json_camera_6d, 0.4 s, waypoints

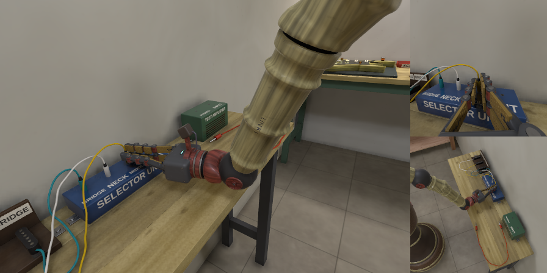R -189 46 565, -93 -9 34, 34 -46 82, 10. Base. Camera 360, -6 -89 -45
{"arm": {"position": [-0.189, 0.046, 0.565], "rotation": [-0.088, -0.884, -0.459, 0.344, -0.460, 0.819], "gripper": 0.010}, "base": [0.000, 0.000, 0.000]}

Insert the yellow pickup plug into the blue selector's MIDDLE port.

{"arm": {"position": [-0.184, 0.071, 0.570], "rotation": [-0.131, -0.888, -0.440, 0.344, -0.457, 0.820], "gripper": 0.000}, "base": [0.000, 0.000, 0.000]}
